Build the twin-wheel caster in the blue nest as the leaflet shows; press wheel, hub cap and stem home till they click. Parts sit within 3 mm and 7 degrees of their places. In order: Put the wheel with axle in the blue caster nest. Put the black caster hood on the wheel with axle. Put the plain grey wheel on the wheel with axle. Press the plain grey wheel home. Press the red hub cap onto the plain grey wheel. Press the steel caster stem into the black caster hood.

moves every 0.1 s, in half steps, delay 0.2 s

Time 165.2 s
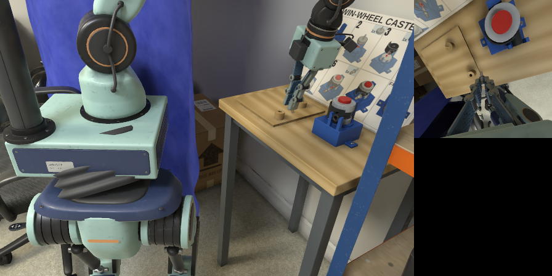C531 R556580437490597524532526409010e495458420

R505502474528514478500
R507504474528514478500
R505504474526512480500
R505502474526512480500
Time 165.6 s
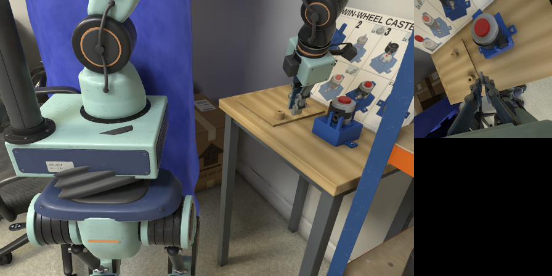C531 R557581431509589544529540413010e491455410

R505502474528514478500
R507504474528514478500
R509504474528512478500
R509504474528512478500
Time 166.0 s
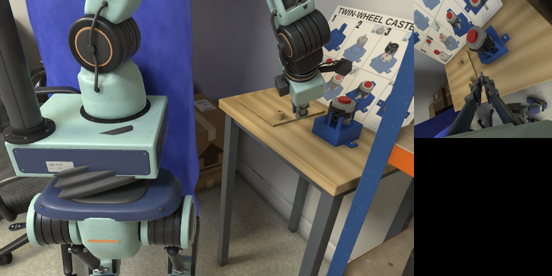C531 R558582425528576559527552419010e491455400

R510504469528514478500
R512504469526514478500
R516506468526512478500
R518508470524512480500
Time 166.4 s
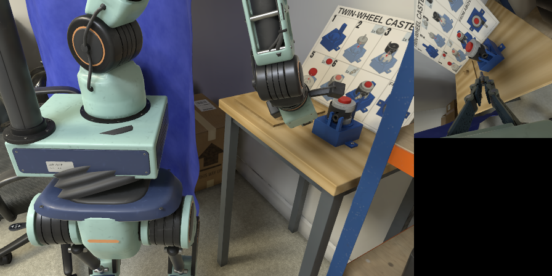C531 R560582419546556569530563428010e497461389

R520506477519510486500
R518502490514506489500
R516500499507504494500
R513500503
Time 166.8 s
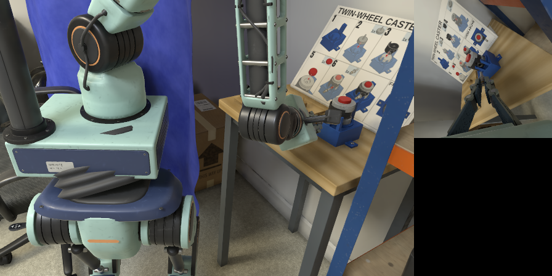C531 R564584413558538572533570437010e505471377

R505500505500500500500
hold
hold
hold
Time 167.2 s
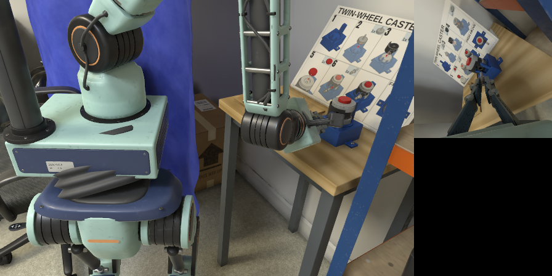C531 R566584414559536572533571438010e507473375

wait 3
R502500502
R507500503
R509500504
R509498504502500498500
R509498504
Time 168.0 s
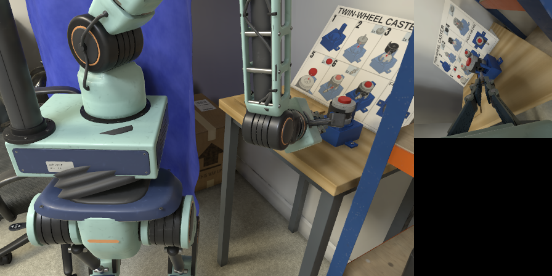C531 R567584414559536572533571438010e508473375

R509500504
R510500506
R510500506
R509500504
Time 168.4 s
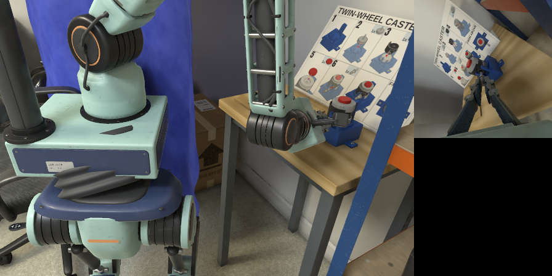C531 R569584415560535573534571438010e509474376

R507500505
R508498507
R510498506
R511500504
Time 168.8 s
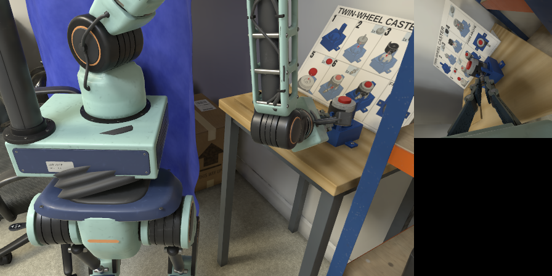C531 R571584416559535573534571438010e509474376

R509500504
R509500504e499500496
R509500504
R507500505
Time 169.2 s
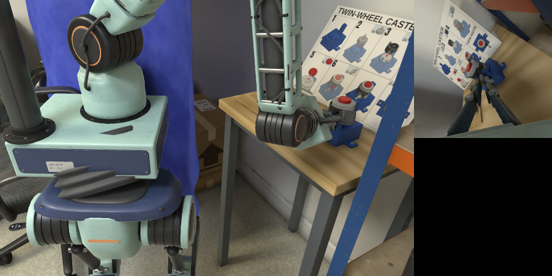C531 R573583418559535573534571438010e510475377

R508500507
R507500505
hold
hold
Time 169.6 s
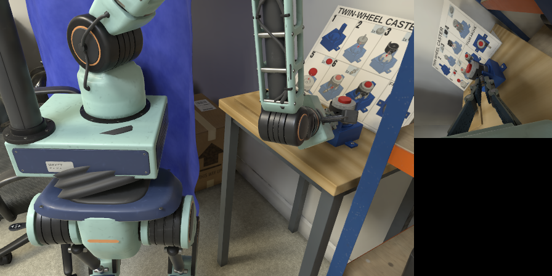C531 R574583418559535573534571438010e510475377

R503500503500502500500
R500500502500502500516
hold
hold
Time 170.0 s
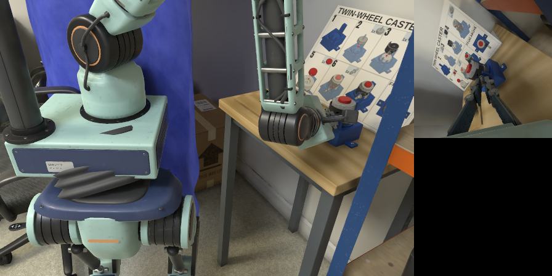C531 R574583418559535572534571438010e510475377

hold
R495500497
R477500487
R453496473
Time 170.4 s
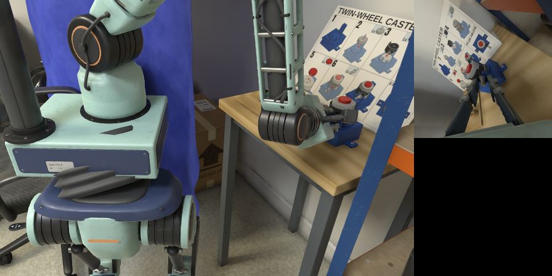C531 R575583418560535572534571438026e510475377

R439478466
R439456466
R452438476
R468432482
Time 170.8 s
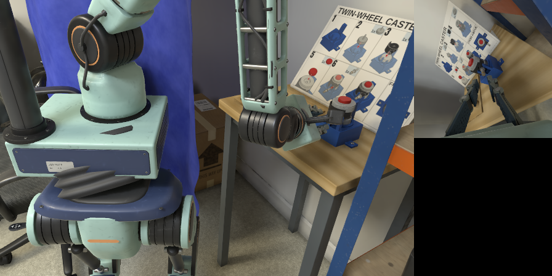C531 R564580412560535572534571438026e506472375

R484444491
R495460497
R500480500
hold
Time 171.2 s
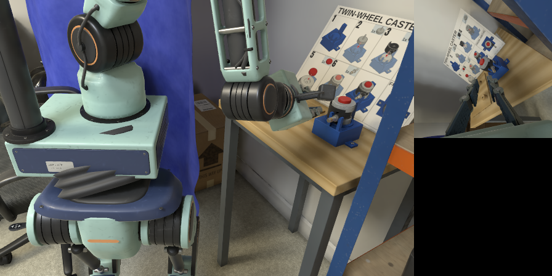C531 R558567409560535572533571437026e494461380

hold
hold
hold
hold
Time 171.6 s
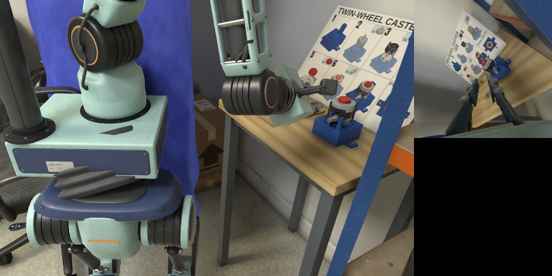C531 R558566409560535572534571438026e492460381

hold
hold
hold
hold
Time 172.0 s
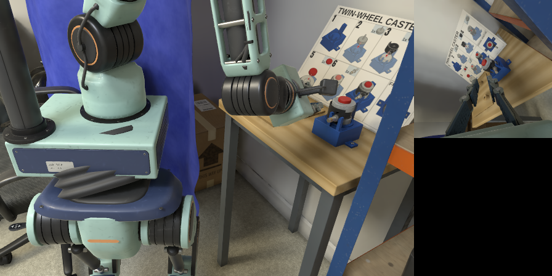C531 R558566409560535572534571438026e492460381

hold
hold
hold
hold
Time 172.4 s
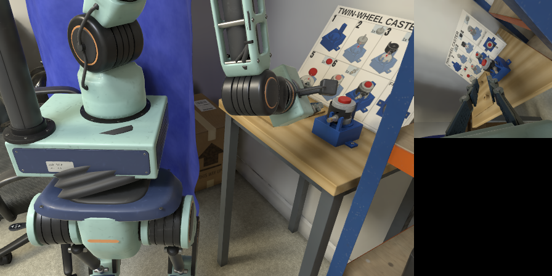C531 R558566409560535572534571438026e492460381

done
